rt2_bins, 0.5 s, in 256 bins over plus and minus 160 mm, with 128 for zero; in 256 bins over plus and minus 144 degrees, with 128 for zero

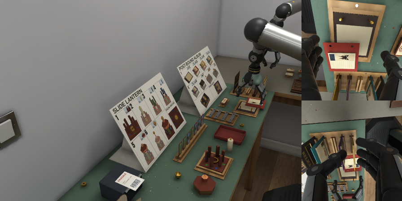R 398 -292 188, 0 0 -100, -100 1 0, 18, tips 0 -19 145, 23 17 147, 0 17 147, -23 17 147. L 437 -47 76, 0 0 -100, 100 0 0, 115, tips 0 67 145, 23 -66 147, 0 -65 147, -23 -66 147. Base. Camera 213 1349 785, 47 -75 -47, -86 -51 -5

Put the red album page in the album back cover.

0 128 128 128 128 128 128 219 128 128 128 128 128 128 128 128 128 128 128 128 126 120 125 128 128 128 22 128 128 128 128 128 128 128 128 128 128 128 128 128 128 128
